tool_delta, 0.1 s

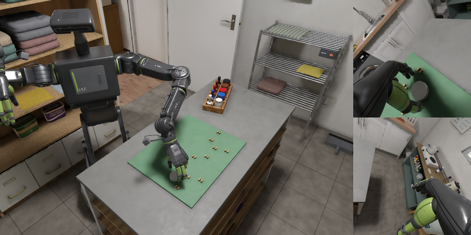R -595 528 701, 0 100 0, 34 0 -94, 96, tips 15 -12 123, 21 106 124, 4 106 125, -13 107 122, -28 104 102. L -6 861 695, 0 100 0, -57 0 82, 67, tips 15 -6 124, 24 -88 126, 7 -87 126, -10 -40 66, -21 -39 60. Base. Camera 908, 0 62 78, 100 0 0

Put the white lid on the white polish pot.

R500500500 L499502500m500500500r500500500l500500500
